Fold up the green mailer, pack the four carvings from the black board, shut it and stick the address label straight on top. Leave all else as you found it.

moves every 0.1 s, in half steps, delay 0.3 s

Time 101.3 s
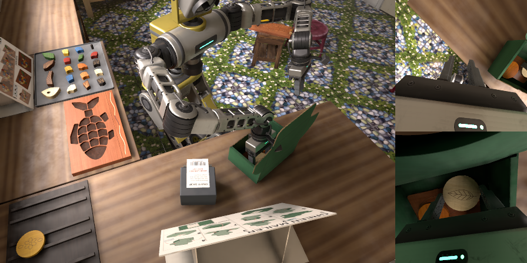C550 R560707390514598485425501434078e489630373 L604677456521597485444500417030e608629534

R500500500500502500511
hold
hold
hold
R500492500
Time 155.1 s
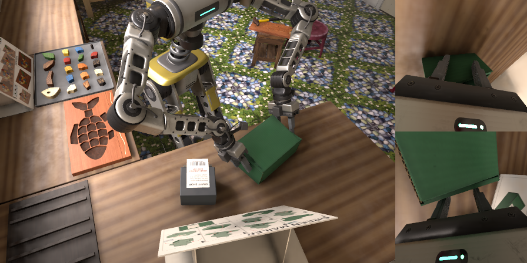C550 R543702380552584482558450435050e454621370 L589701421521585452558450436050e604623506

R507498508 L492498493
L492498493499500503500
R507492508508498502500 L493492495504500507500
R507484508514498508500 L491484496509502513500e505470484
R506478506519498514500 L493478495515502519500e505462479
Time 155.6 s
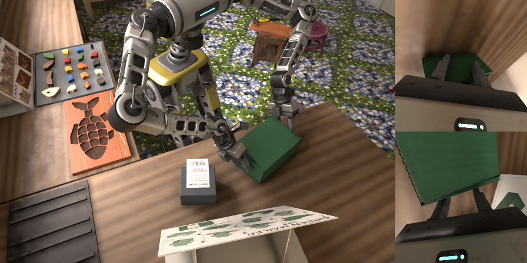C550 R543702380551584481558450435050e454621370 L589701421521585452558450435050e604623506

R504476507524498519500 L493476495520500523500
R506476506528500521500 L493476495523500526500
R506480506529500523500e537466496 L493478495526500527500
R506480506529500523500 L493478495526500527500
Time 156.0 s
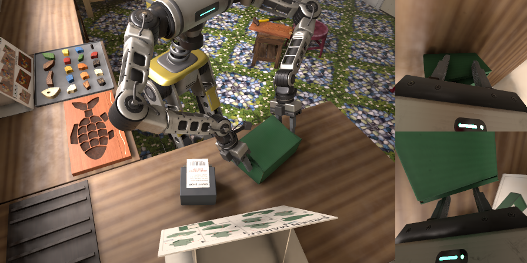C550 R542700380545588488561460432050e456617368 L589699421515590460561459432050e605618503

R506480506530500522500 L492480493524500528500
R506482506531500524500 L493482495524500528500
R506484506530500522500 L493484495524500528500
R505486509529500520500 L493486495524500528500
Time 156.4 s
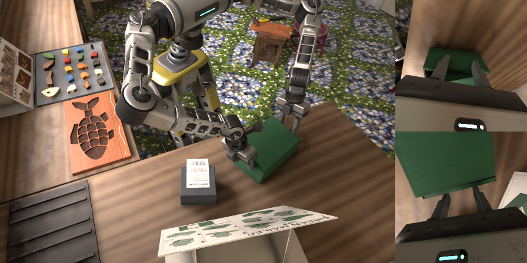C550 R542695380529596506566485426050e463610368 L589695421499598479566485427050e604614498

R505488509527500519500 L493488495523500526500
R506490506524498519500 L493490495520502523500
R506492506522498515500 L491492496518502520500
R504494507517498511500 L491496496513502516500
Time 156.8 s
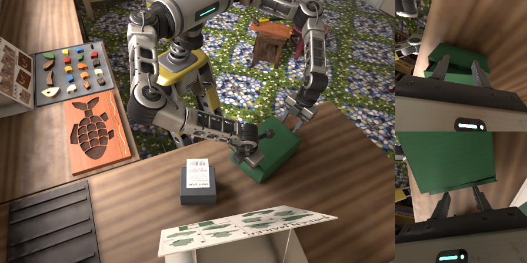C550 R542692380512596526565512425050e470611368 L589692421480598498567512427050e601615490

R505494509513498507500 L493496495509502511500
hold
hold
L491498496497500504500
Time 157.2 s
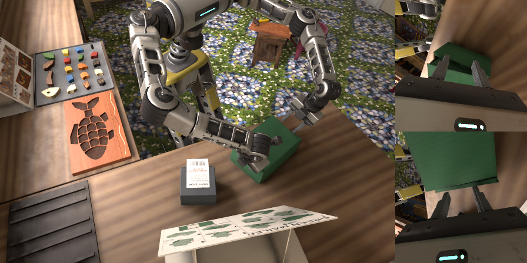C550 R542691380500592540563531429050e477614370 L589691421468594512564531430050e596617482

L493498495496500502500
R506500506496500493500 L493500495492502498500
R506502506491498487500e483488494 L493500495486502492500
R505502504483498482500e476482490 L493502495481502486500
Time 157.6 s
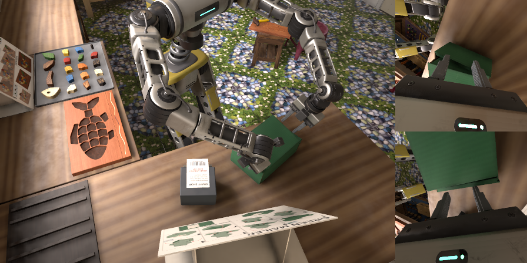C550 R542691380498591542562534429050e478614371 L589690421466593514564534431050e595618481

R506504503478498478500 L494504494474502482500
R506506506477498474500 L493506495473502481500
R506508506476498472500 L493508495472502479500
R506510506474498473500 L494510494470502478500
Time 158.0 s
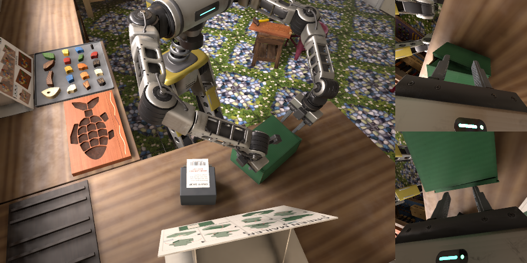C550 R542692380504594534564524427050e474612369 L589691421473596507566524429050e598616485

R506512503474498473500 L494514497469502476500e516486532
R505524504474498473500 L494524497471502477500
R505534504474500473500 L495534498474502478500
R505546504475500475500 L493546499474502478500
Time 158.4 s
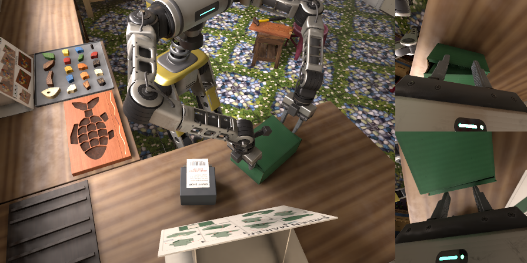C550 R543693380521597515566497425050e466609368 L589692420490599487567497426050e603613494

R506558503476500477500 L493558499475500480500
R505570502476500481500e497548506 L491570500479500482500
R507510492504500503500e500500500 L507510492504500503500
Re496478497 L504512498
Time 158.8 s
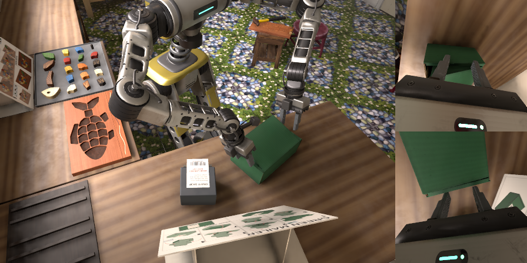C550 R542691380540592497563470429049e458609367 L589690420508594466563469429048e606610500

hold
R498492505499500498500
hold
R502502499499500498500 L499504498497500499500
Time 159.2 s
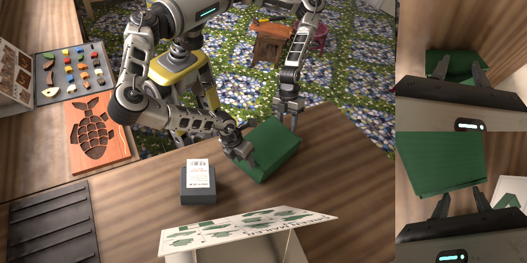C550 R543692379543590495563467430050e457610367 L591691419511592462562464431050e606610501

R495512498499498494500 L499514507495500498500
R489526497496498489500 L498528517489502497500
R487540501491496484500 L493540520484502493500
R490544508489494481500 L486546519482502492500
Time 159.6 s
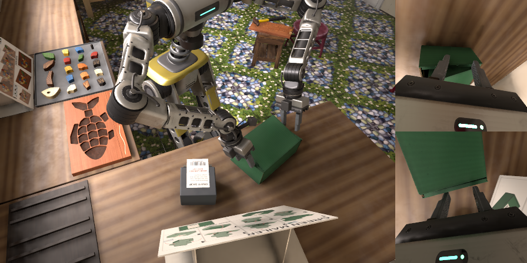C550 R543692379543590494563465430050e457610367 L590691419511592462562464431050e606610501

R496536514492496482500 L482536510483500494500
R503522514495498487500 L482524501488500495500
R509510513496498493500 L484512495
R514504513 L485506490
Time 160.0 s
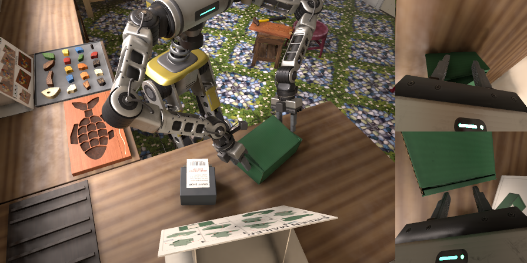C550 R541699380553584491560455434050e452616369 L589699423514587453559454434050e606617507

R514500513 L486500487
hold
hold
hold
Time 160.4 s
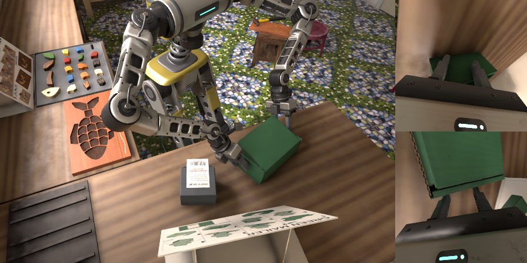C550 R541703381557581488558449436050e450621370 L587703423518584449558449437050e605622508

R516496516 L482496485
R518494520504498498500 L480494484
R518488520510496501500 L480488484501504511500
R518482520516496505500e526468490 L478482485507504517500
R518476520522496511500e537456489 L480476484513504523500
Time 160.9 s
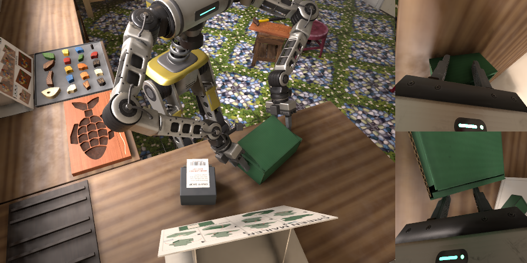C550 R541703381557581487558449436050e451621370 L587703423519584450558449436050e605622507

R516472521527496515500 L480472484516504525500
R516472521529498516500 L480470484517504527500
R517474518529498516500 L477472483517502527500
R519480517520496507500 L477480483509502520500
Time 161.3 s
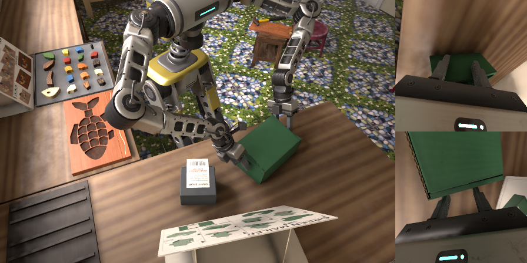C550 R541701381550586493561459433050e455616368 L587701423513590457562459433050e606617505

L479486482
R518494520506498494500
R518494520
hold
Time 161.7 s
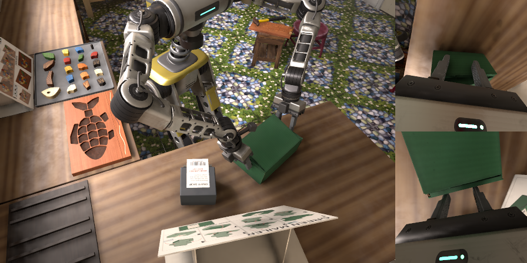C550 R541697381538592507566478428050e460608367 L587697423501596471566478428050e605612500

R515492515506498494540 L482492487493502508540
R500484500508502493540 L498486501493498508540
R481474483511510494539 L515474519493490513540
R474452478524538498500 L522452524497462527540
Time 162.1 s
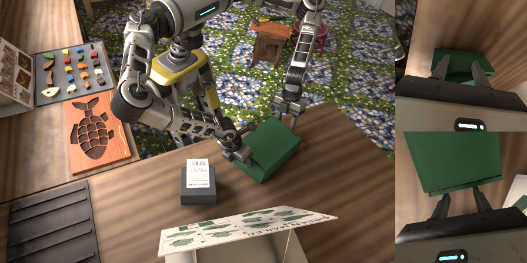C550 R541697382538592507566479428050e460608367 L587697423500596472566479428050e605611500

R482428487542564502500e446472502 L516430516496434543540e513474557
R492424498552580503500 L504426507497418552540
R501434506552586503500 L494436501498412554500
R512464521552586503500 L479464491499412556500
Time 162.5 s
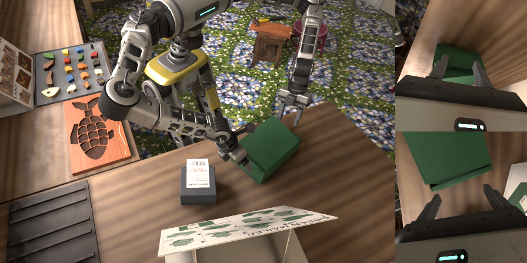C550 R538689379541590512550488414094e453606367 L590689426492594468581487443071e608610508

R523492533552586503500e506498499 L464494481499414556500
R529516541552582503500 L456516474499418551500
R531524544549576502500e520526498 L455524472499422548500e495540498
R524534535533554502500e516538500 L463532479499446535500e494544497
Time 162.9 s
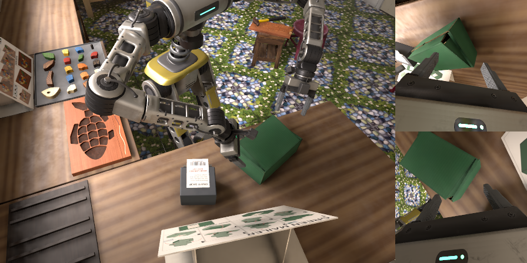C550 R539678382549585517489526404094e445603368 L587678426479587456597525504095e609607518

R516540521514524501500 L478540485499476514500e492538490
R511542512 L487544489
R509544509 L490544490
R510536510 L490534490
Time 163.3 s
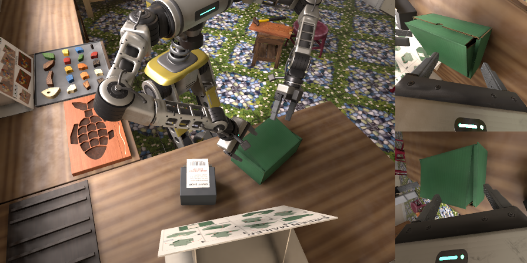C550 R545684390556581517449550430094e449607368 L579683421478580445573551545095e608615517

R513524511 L489524488
R514512513 L486512487
R514504513 L484506488
R513500511 L487500489
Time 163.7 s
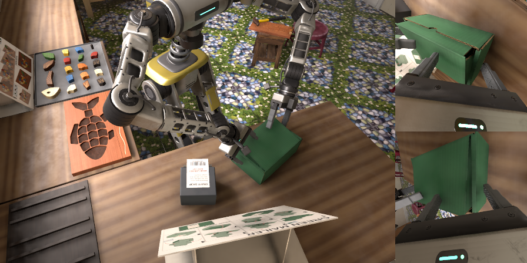C550 R547692392556581517448551431094e455613368 L576692418478580445573551545095e606621513

hold
R512494509507498501500 L490494490501502506500
R511486508514498504500 L490486490507502512500
R513476507519498510500 L491478489512502518500
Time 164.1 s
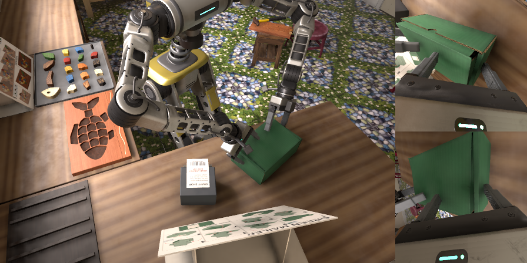C550 R548693393555582515447549431095e456614368 L575693417480582446573549547096e606622511

R513470507524498514500e524482498 L493470488517502523500
R515470506525498516500e527484499 L495468487518502524500
R515472506524498514500 L492472486515502524500e495492471
R511478508518498508500 L491478487510502518500
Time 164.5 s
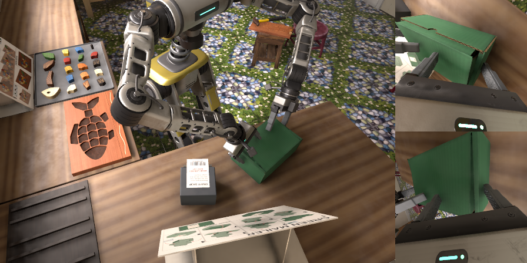C550 R549690392548585523442550435096e459612368 L575691417473585454569550552096e606620509

hold
R509494511505498497500 L486492492497502506500
hold
hold
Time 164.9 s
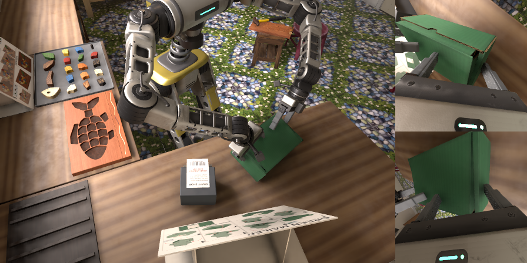C550 R550687391538586534437551442096e463609367 L576687416463586465563551558096e605618504

R511490508510500501500 L490488490501500511500
R513484507518500508500 L491482489510500518500
R515480506524500514500 L493480488515500524500
R513478507528500517500 L492478486518502524500
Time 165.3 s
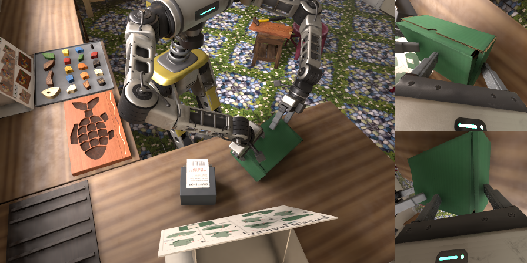C550 R550687391537586534436550442096e463609368 L576687416462586465563551558096e605618504

R513480507528500517500 L494480485519502526500
R512482505528500517500 L492480486519500526500
R515484506527500515500 L493484488519500526500
R513486507527500515500 L493486488516500525500
